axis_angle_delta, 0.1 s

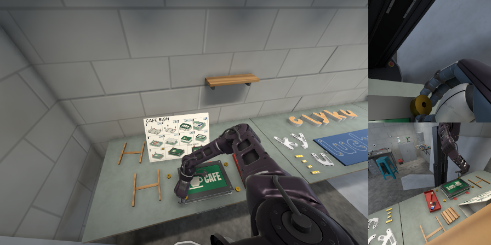R 330 -149 895, 0 -1 -100, -62 79 -1, 17, tips 10 23 104, 20 55 105, 5 51 104, -8 34 50, -18 33 46. Base. Head -28 42. Camera 127 -42 1606, 66 -34 -67, -47 -89 0

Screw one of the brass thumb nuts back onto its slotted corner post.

position: -0.3 0.0 -0.1; rotation: 0.00 0.00 -1.00 30.0; gripper: 0.3; thumb: 0.6 1.3 -0.3; index: -0.1 -0.6 -0.1; middle: 0.0 -0.2 0.0; ring: 0.0 0.0 -0.2; little: 0.0 0.1 -0.2
base: 0.0 0.0 0.0
